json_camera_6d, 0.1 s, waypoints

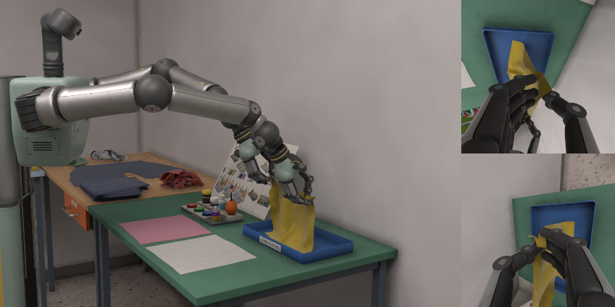R 228 129 1581, 54 80 28, -70 61 -38, 0, tips 0 -2 141, 23 11 147, 0 14 149, -23 11 146. L 128 78 1737, 53 84 7, 73 -50 46, 0, tips 0 10 145, 23 -11 146, 0 -7 142, -23 -11 146. Base. Camera 566, 0 -99 -17
{"right": {"position": [0.228, 0.129, 1.581], "rotation": [0.473, -0.015, -0.881, -0.696, 0.606, -0.384], "gripper": 0.000, "thumb": [0.000, -0.002, 0.141], "index": [0.023, 0.011, 0.147], "middle": [0.000, 0.014, 0.149], "ring": [-0.023, 0.011, 0.146]}, "left": {"position": [0.128, 0.078, 1.737], "rotation": [-0.424, 0.192, 0.885, 0.732, -0.503, 0.460], "gripper": 0.000, "thumb": [0.000, 0.010, 0.145], "index": [0.023, -0.011, 0.146], "middle": [0.000, -0.007, 0.142], "ring": [-0.023, -0.011, 0.146]}, "base": [0.000, 0.000, 0.000]}

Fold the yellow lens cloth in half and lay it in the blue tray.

{"right": {"position": [0.243, 0.146, 1.592], "rotation": [0.481, 0.011, -0.877, -0.725, 0.567, -0.391], "gripper": 0.000, "thumb": [0.000, 0.002, 0.139], "index": [0.023, 0.011, 0.147], "middle": [0.000, 0.002, 0.145], "ring": [-0.023, 0.010, 0.147]}, "left": {"position": [0.143, 0.093, 1.748], "rotation": [-0.423, 0.179, 0.888, 0.733, -0.509, 0.452], "gripper": 0.000, "thumb": [0.000, 0.004, 0.142], "index": [0.023, -0.012, 0.146], "middle": [0.000, 0.004, 0.136], "ring": [-0.023, -0.011, 0.146]}, "base": [0.000, 0.000, 0.000]}
